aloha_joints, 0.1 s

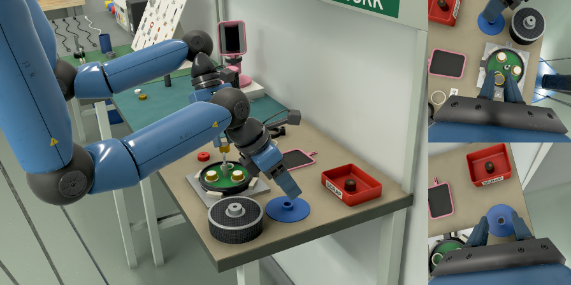R joints -15 1 96 -10 -69 -160, 540 -133 62, 49 -4 -87, -7 -100 0, 50. L joints -8 7 95 29 -95 105, 482 51 99, 2 -48 -87, -100 -4 0, 23. Torso joints 755. Base. Camera 119 -891 616, 30 84 -46, 92 -38 -8
[-0.141, 0.127, 1.655, 0.499, -1.665, 1.834, 0.25, -0.254, 0.014, 1.673, -0.171, -1.200, -2.792, 0.54, 0.755, 0.000, 0.000, 0.000]

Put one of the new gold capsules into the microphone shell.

[-0.147, 0.129, 1.573, 0.506, -1.603, 1.783, 0.01, -0.254, 0.013, 1.673, -0.171, -1.200, -2.792, 0.54, 0.755, 0.000, 0.000, 0.000]
